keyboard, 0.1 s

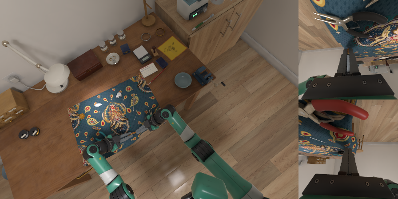R -153 921 110, -71 64 -30, 39 0 -92, 0. L -201 920 90, 59 71 38, -54 0 84, 6. Base. Camera 1697, -9 95 31, 100 10 0

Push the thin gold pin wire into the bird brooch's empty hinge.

R> a1 L> x3
